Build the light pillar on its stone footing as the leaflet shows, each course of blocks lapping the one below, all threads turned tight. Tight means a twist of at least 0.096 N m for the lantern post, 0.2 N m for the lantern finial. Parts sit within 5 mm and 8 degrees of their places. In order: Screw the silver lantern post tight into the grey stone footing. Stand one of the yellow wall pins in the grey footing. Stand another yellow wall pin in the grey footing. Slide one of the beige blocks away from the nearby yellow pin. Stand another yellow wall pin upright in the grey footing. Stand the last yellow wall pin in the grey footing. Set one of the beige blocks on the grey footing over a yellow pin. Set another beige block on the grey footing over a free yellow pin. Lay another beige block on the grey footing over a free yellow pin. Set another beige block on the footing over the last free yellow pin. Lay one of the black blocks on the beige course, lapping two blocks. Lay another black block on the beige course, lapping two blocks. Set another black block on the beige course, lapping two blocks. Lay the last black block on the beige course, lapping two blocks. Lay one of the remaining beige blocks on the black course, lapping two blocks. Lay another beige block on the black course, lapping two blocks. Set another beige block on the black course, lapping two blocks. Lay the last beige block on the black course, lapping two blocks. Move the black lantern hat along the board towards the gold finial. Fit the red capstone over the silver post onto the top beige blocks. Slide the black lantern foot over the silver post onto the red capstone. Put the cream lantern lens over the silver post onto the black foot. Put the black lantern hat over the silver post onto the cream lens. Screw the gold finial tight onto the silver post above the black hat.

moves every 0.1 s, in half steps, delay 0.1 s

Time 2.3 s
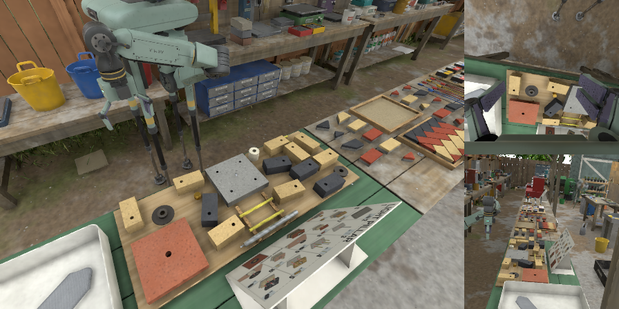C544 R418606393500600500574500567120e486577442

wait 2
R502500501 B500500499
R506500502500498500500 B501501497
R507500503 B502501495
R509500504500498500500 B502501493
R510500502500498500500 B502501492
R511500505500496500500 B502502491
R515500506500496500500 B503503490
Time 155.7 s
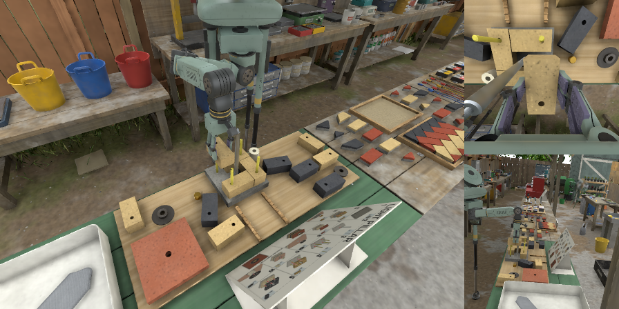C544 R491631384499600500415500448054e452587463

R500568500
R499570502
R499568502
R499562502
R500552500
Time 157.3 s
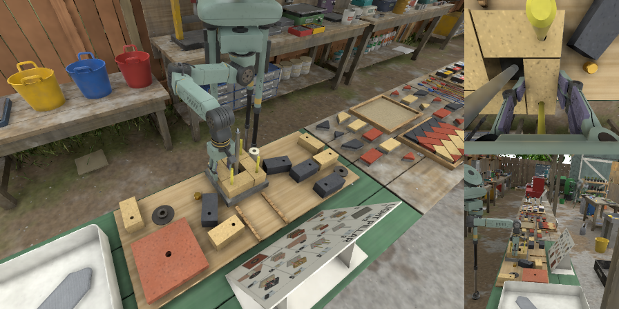C544 R491658384500600500415500448054e446600462

R500500500500500500510
R500500500500500500507
hold
hold
R500496500
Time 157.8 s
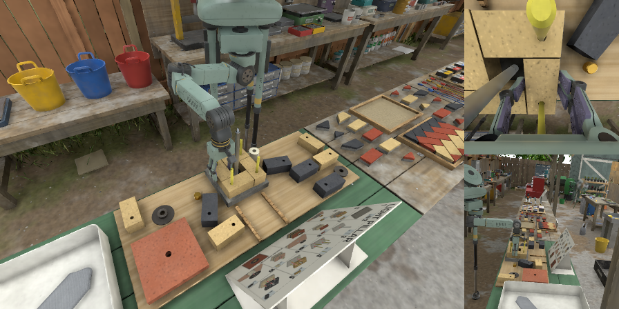C544 R491658384500600500415500448061e446600462

R500472500
R495448496500502500509
R469446476500512500500
R442464452500526500500
R432488424500540500500
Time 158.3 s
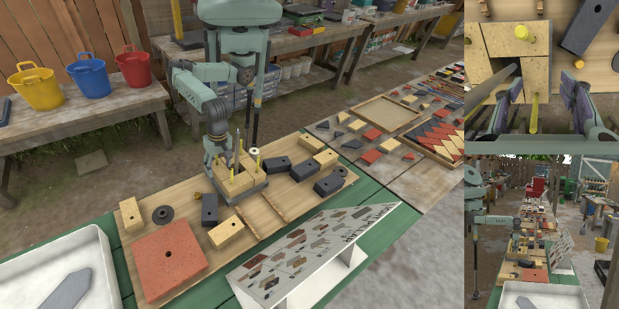C544 R485648379500600500410500456070e449596461

R442504402500548500500
R475514394500546500500
R508520393499540502500
R522530416497530503500
R518542447497520503500
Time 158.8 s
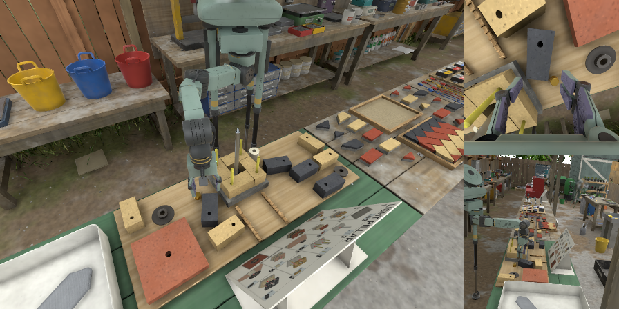C544 R480652354501600501400501491070e471602443

R509536473497510503500
R505518489497504501500
hold
hold
hold
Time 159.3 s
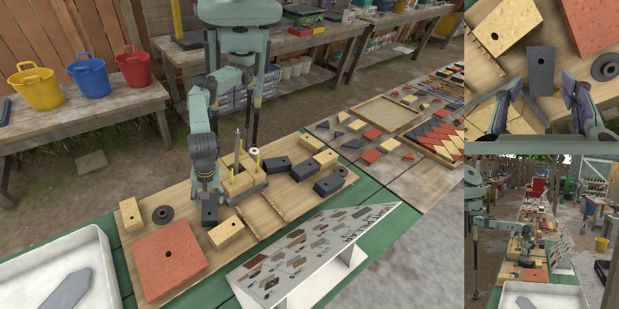C544 R481656351500600500400500496070e474604441

R501524498
R502548496
R502554496502502501500
R501542498502502501460
R502522501500500500460
